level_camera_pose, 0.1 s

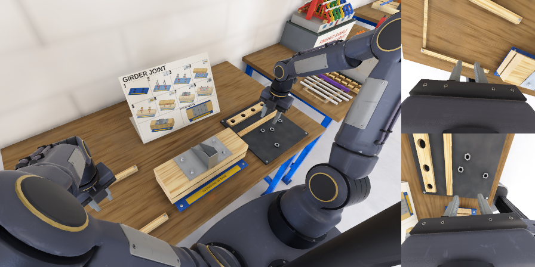R 301 610 618, 0 100 0, 74 -1 -68, 44. L -257 589 245, 0 100 0, 62 0 78, 29. Base. Camera 760, 3 76 65, 100 -3 0
R575652404500600500574499432044 L436647311500600500562500578029 B500500500

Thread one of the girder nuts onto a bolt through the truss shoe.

R577664411501600500587499451029
